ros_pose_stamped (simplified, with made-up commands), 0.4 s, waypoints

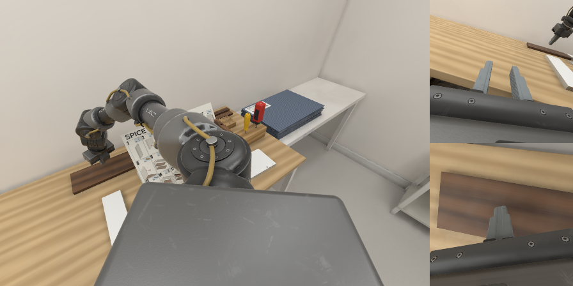R 637 -611 65, 37 -20 -91, -47 -88 1, 0. L 459 -9 59, 78 -63 -1, -63 -78 1, 32. Base. Head -85 42. Camera 58 -84 699, 6 -74 -67, -100 -9 0
right_pose: {position: {x: 0.6368, y: -0.6114, z: 0.0651}, orientation: {x: 0.949, y: -0.234, z: 0.207, w: 0.054}}
right_gripper: {position: 0.0000}
left_pose: {position: {x: 0.4594, y: -0.0094, z: 0.0592}, orientation: {x: 0.671, y: -0.233, z: 0.663, w: 0.236}}
left_gripper: {position: 0.0319}
base: {forward: 0.0000, left: 0.0000, turn_left: 0.000}
head: {pan: -1.484, tilt: 0.732}

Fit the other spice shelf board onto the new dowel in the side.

right_pose: {position: {x: 0.6392, y: -0.6128, z: 0.0394}, orientation: {x: 0.947, y: -0.234, z: 0.211, w: 0.053}}
right_gripper: {position: 0.0003}
left_pose: {position: {x: 0.4593, y: -0.0094, z: 0.0593}, orientation: {x: 0.671, y: -0.233, z: 0.663, w: 0.236}}
